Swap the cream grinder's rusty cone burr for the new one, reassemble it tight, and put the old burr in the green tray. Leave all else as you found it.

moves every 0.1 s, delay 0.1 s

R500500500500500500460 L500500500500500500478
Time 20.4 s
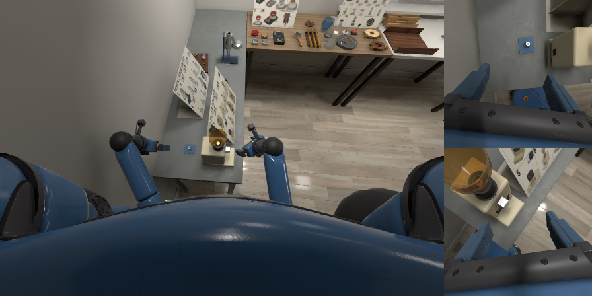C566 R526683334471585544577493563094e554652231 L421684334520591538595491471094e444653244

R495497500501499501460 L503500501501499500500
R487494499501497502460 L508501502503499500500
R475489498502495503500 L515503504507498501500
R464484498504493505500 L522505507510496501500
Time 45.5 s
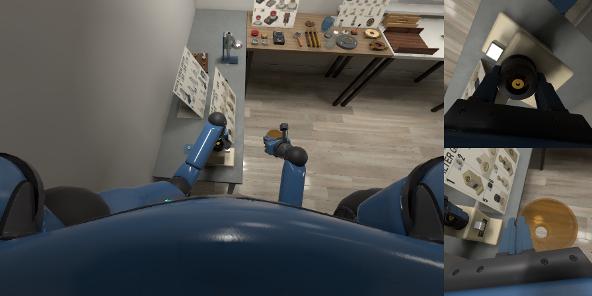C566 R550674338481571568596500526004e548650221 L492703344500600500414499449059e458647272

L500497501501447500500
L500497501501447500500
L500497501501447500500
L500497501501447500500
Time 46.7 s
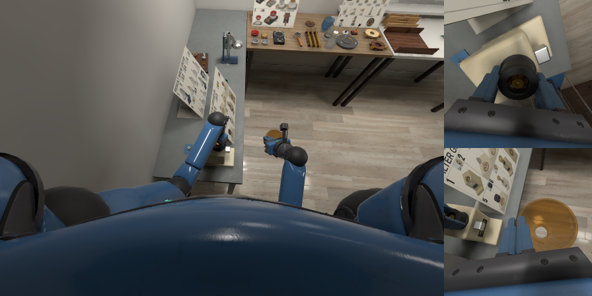C566 R550674338481571568596500526004e548650221 L493703344500600500577499436059e458647272

L500497500500500500513
hold
hold
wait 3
L499501499500512501500
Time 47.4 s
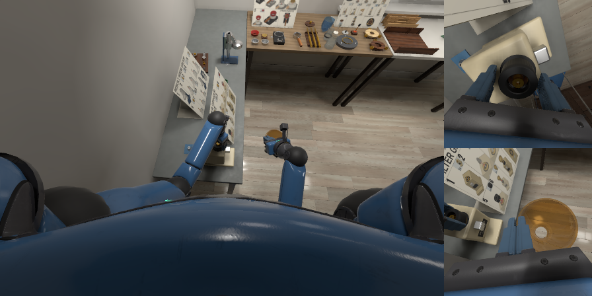C566 R550674338481571568596500526004e548650221 L493702344500600500577500436072e458647272

L499501499500534501500
L500501499500548500500
L500500499500552500500
L500500499500553500500
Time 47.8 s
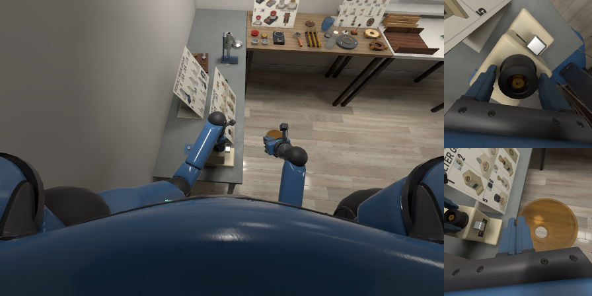C566 R550674338481571568596500526004e548650221 L493703344500600500533500406072e458647272

L500500500500554500500
L500500500500554500500
L500500500500553500500
L500500500500552500500
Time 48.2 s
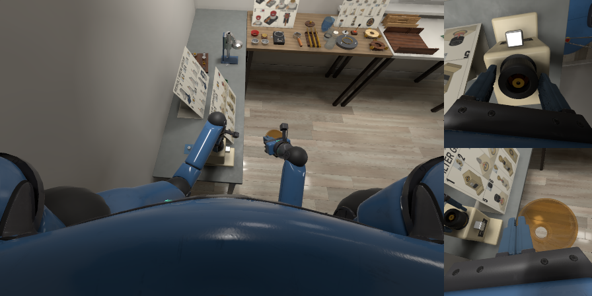C566 R550674338481571568596500526004e548650221 L493703344500600500444500417072e458647272

L499500500500553500500
L499500500500553500500
L500500500500553501500
L500500500500553501500
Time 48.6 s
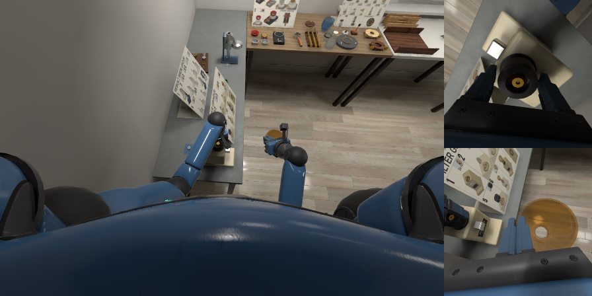C566 R550674338481571568596500526004e548650221 L492703344500600500404500473072e457648272

L500499500500553500500
L500500500500553500500
L500500499500553500500
L500500499500553500500
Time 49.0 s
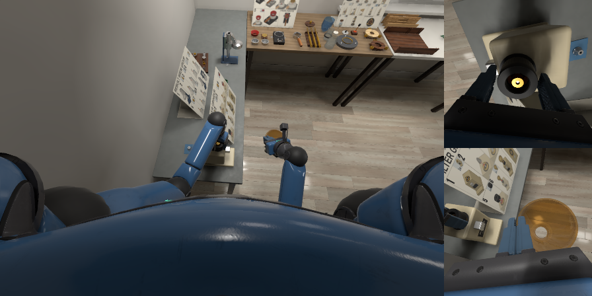C566 R550674338481571568596500526004e548650221 L492703344500600500415500552072e458647272

L500500500500553500500
L500500500500553500500
L500499500500553500500
L500500500500553501500
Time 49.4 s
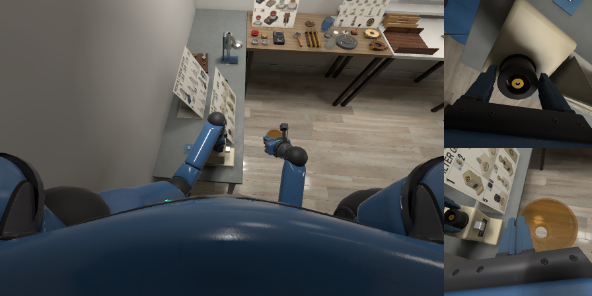C566 R550674338481571568596500526004e548650221 L492703344500600500490500599072e458647272

L500500500501553500500
L500500500500553500500
L500500500500553500500
L500499500500541500500
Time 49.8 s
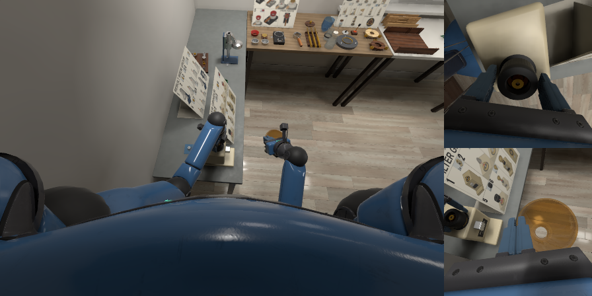C566 R550674338481571568596500526004e548650221 L492703344500600500557500582072e458647272

L500500499500519500500
L500500500
hold
L500499500500500500476
hold
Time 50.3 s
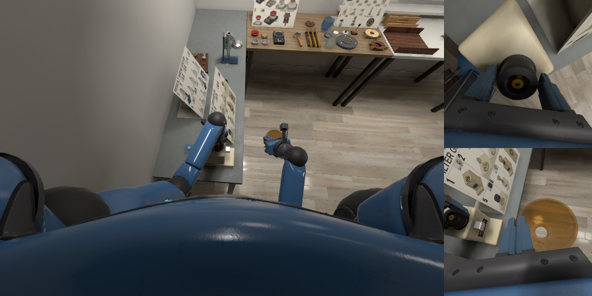C566 R550674338481571568596500526004e548650221 L492703344500600500577500563072e458647272

hold
hold
hold
hold
L500500500501488500500
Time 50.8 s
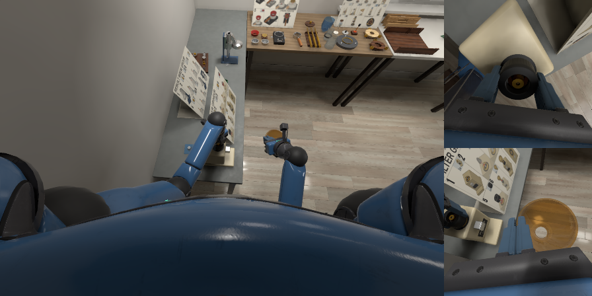C566 R550674338481571568596500526004e548650221 L492703344500600500577500563058e458647272

L500499500501466500500
L500498500500451500500
L500498500500447500500
L500497500500447500500
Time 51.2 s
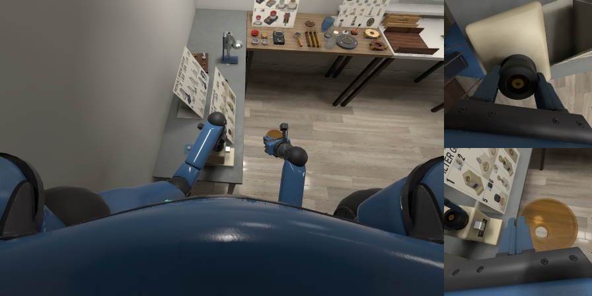C566 R550674338481571568596500526004e548650221 L492703344500600500533500594058e458647272

L500497500500447500500
L500496500500447500500
L500496500500447500500
L500496500500447500500
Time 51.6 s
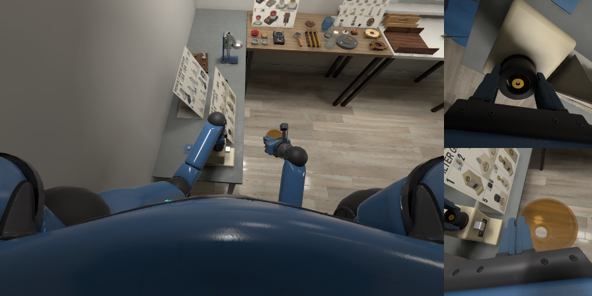C566 R550674338481571568596500526004e548650221 L492703343500600500463500593058e458647272

L500496501500447500500
L500496501500447500500
L500496501500447500500
L500496501500447500500
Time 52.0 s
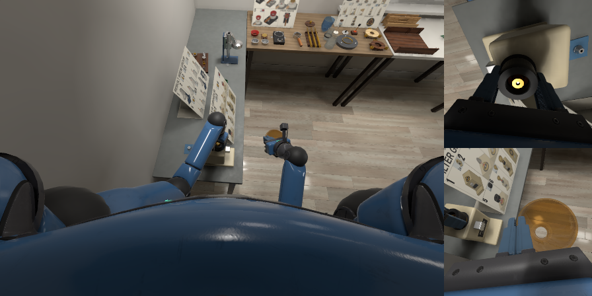C566 R550674338481571568596500526004e548650221 L492703344500600500407500537058e458647272

L500496501500447500500
L500496501500447500500
L500496501500447500500
L500496501500447500500
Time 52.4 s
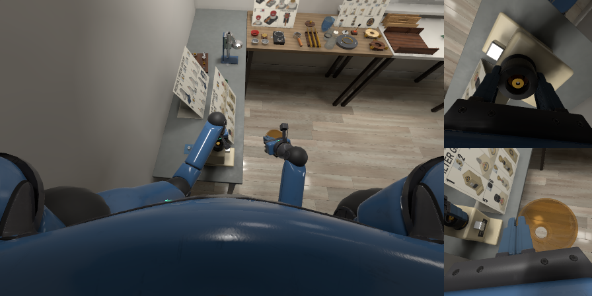C566 R550674338481571568596500526004e548650221 L492703344500600500409500458058e458647272

L500496501500446500500
L500496500500446500500
L500496500500447500500
L500496500500447500500
